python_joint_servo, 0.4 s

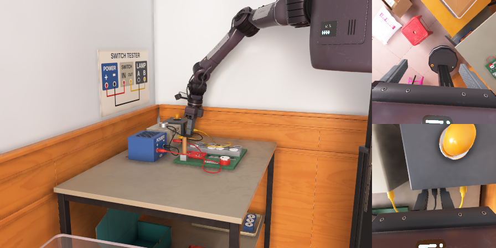R joints 82 87 -140 59 -26 21 119, 258 -742 49, 13 -11 -99, -65 -76 0, 24. L joints 155 22 -140 91 -78 57 138, 487 203 523, 0 0 -100, 0 -100 0, 110. Torso joints 840. Base. Camera 814 724 413, -34 -92 -21, -94 34 0
right.servo_j([1.432, 1.527, -2.446, 1.025, -0.458, 0.369, 2.081])
right.gripper.move(0.024)
left.servo_j([2.706, 0.391, -2.444, 1.590, -1.353, 0.991, 2.404])
left.gripper.move(0.110)
torso.move(0.840)
base.move(0.000, 0.000, 0.000)

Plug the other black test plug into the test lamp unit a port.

right.servo_j([1.513, 1.674, -2.279, 1.124, -0.676, 0.258, 1.894])
right.gripper.move(0.050)
left.servo_j([2.703, 0.400, -2.439, 1.602, -1.347, 0.980, 2.415])
torso.move(0.844)
